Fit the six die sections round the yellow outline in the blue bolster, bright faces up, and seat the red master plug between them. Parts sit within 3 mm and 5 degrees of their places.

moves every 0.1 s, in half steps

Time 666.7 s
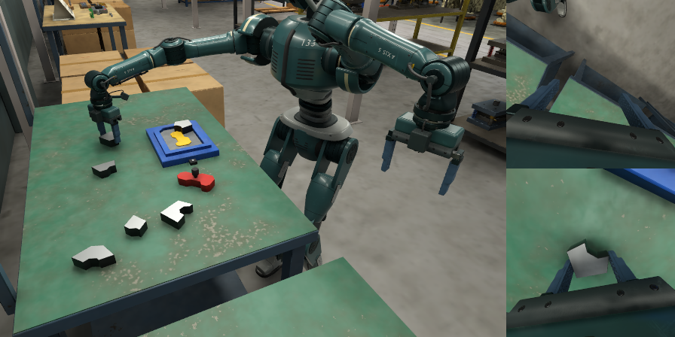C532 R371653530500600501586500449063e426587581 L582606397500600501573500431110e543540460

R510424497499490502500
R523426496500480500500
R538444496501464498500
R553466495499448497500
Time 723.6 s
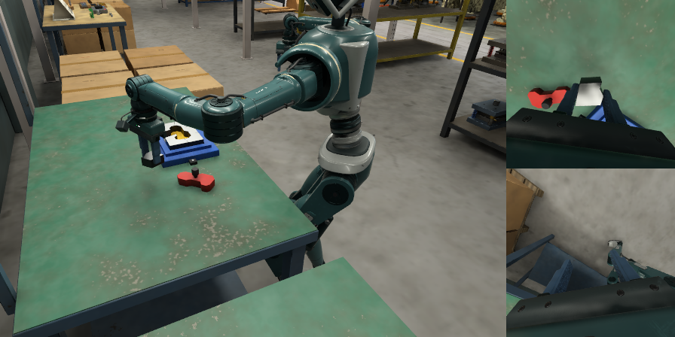C532 R539628656500600500597500474070e615580653 L426640472501600500429501570043e481583422

L499496582500576502500
L501496582500578502500
L501498582500578500500
L501498582498576500500
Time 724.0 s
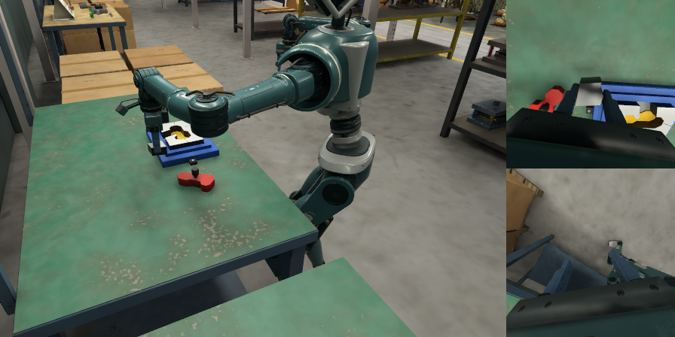C532 R539628656500600500597500474070e615580653 L426640489500600500478500598043e473585431

L500498584500576500500
L501496582500578502500
L501496582500578502500
L501496582500578500500
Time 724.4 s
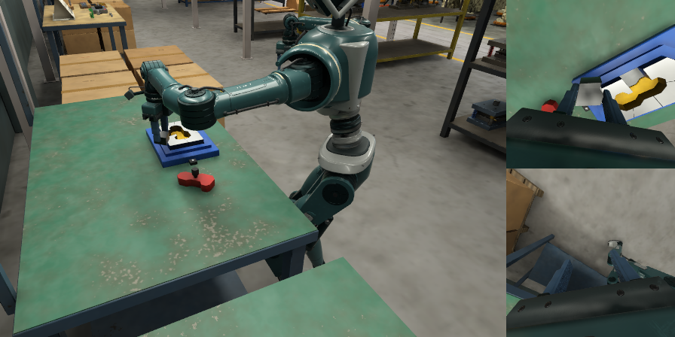C532 R539628656500600500597500474070e615580653 L425640507500600500534500594043e465586443

L501498582500578500500
L501498580500576500500
L501498572500568502500e478496563
L502496560500556502500e485494550
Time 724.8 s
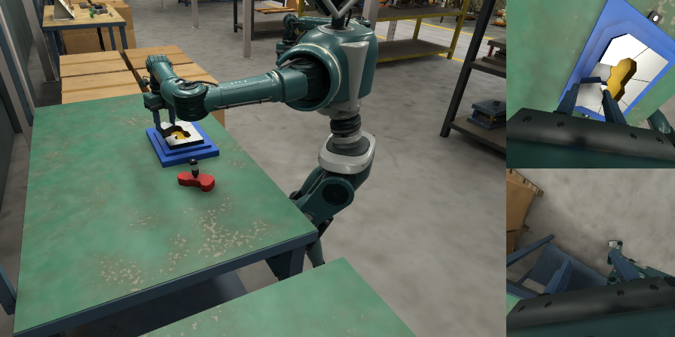C532 R539628657500600500597500474070e615580653 L425640524500600500578500562043e460586457

L501498543500540502500e490496539
L500504527500526500500e495502523
L501510513500512500500e497502512
L501512504500504500500
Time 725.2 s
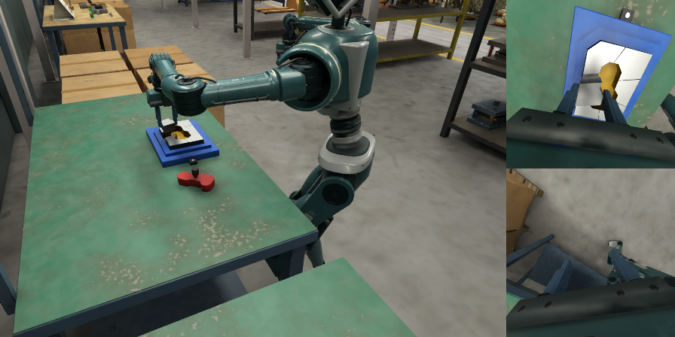C532 R539628657500600500597500474070e615580653 L425641530500600500590500544043e458586463

L500508500
hold
hold
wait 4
L500498500
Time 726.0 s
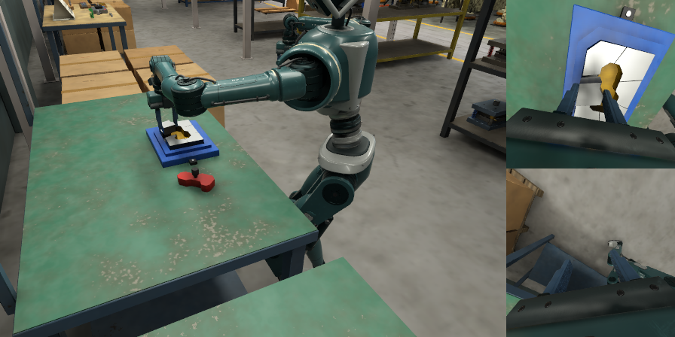C532 R539628656500600500597500474070e615580653 L425643530500600500590500544043e458587463

L500500502498502498500
L500504502499502496500
L502506502
L502508500
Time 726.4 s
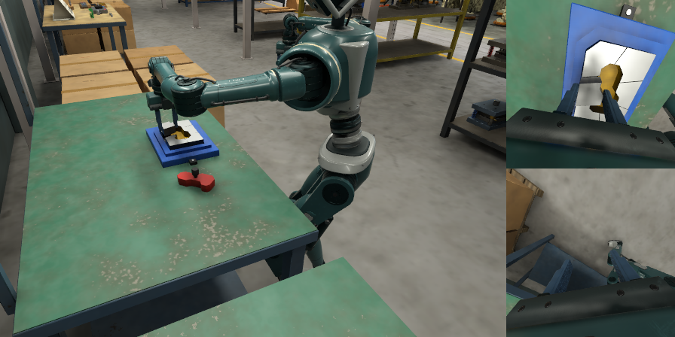C532 R539628657500600500597500474070e615580653 L425644530502600499590498543043e458587464

L500508500
L500508500
L500508500
L502510498
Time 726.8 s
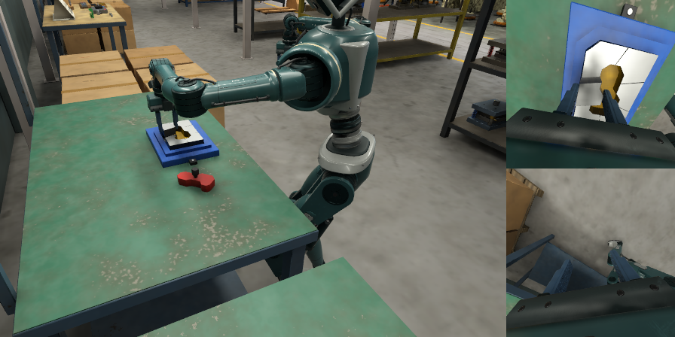C532 R540628656500600500597501474070e615580653 L425645530501600500590499543043e458588464

L500514498
L500518498
L500498500500500500500
hold
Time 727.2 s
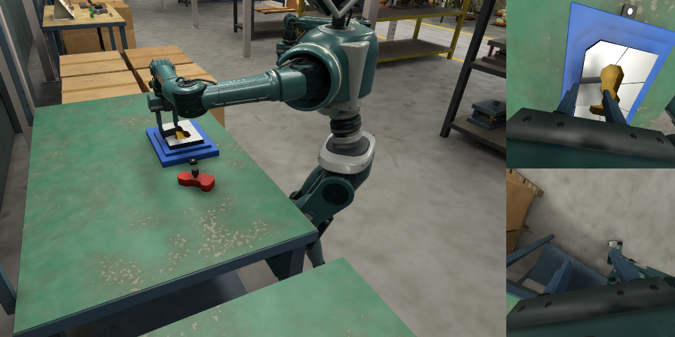C532 R539628656500600500597500474070e615580653 L425645530501600500590499543043e458588463

L500498500498500498500
hold
L500498500500500500500
hold
L500498500
L502492500
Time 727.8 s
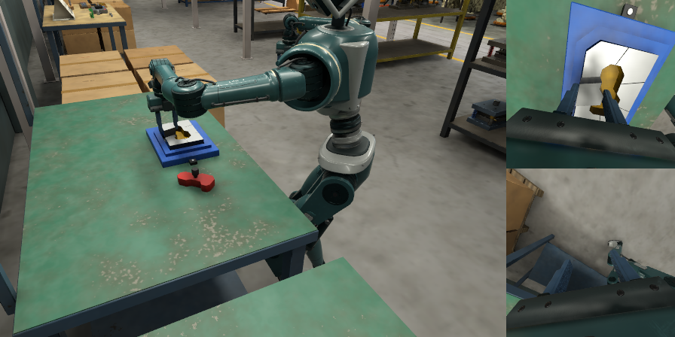C532 R539628656500600500597500474070e615580653 L425645530501600500590499543043e458588463

L502484500
L500482500
hold
hold
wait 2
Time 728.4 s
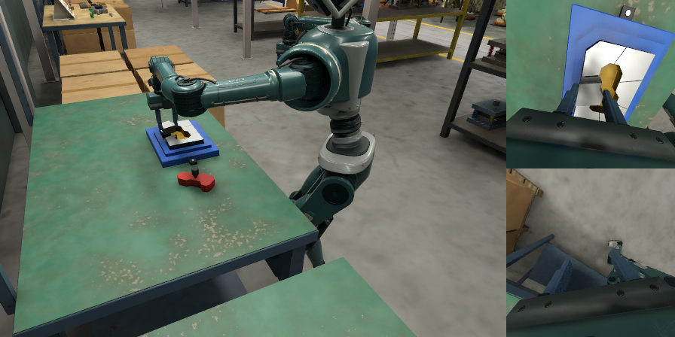C532 R539628656500600500597500474070e615580653 L425643530501600500590499543043e458587463

L500498500498500498500
L500500500497500497500
L500502500497500497500
L500504500
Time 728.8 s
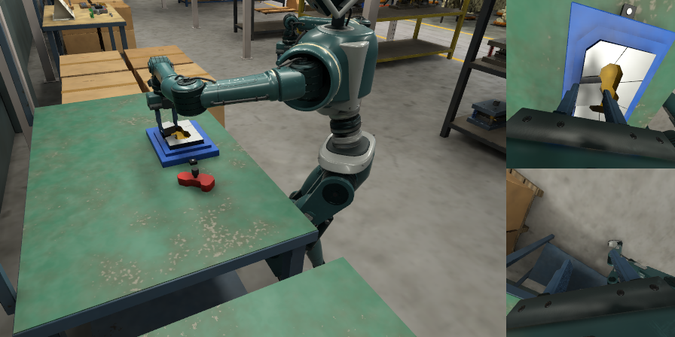C532 R539628657500600500597500474070e615580653 L425644530503600498590498543043e458587465

L500508500
L500510500
L500508500
L502510500
